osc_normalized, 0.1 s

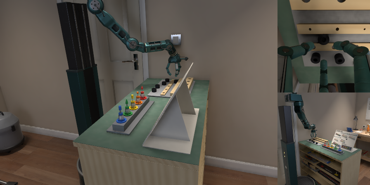R 520 323 945, 0 0 -100, -45 -89 0, 51, tips 0 -34 153, 29 17 153, -29 17 152. Base. Camera 905 -1141 1332, -41 85 -33, 91 42 -7

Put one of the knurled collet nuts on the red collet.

[0.000, 0.001, -0.059, 0.000, 0.000, 0.000, 0.32, 0.000, 0.000, 0.000, 0.000, 0.000, 0.000, 0.000, 0.000, 0.000, 0.000, 0.000, 0.000]
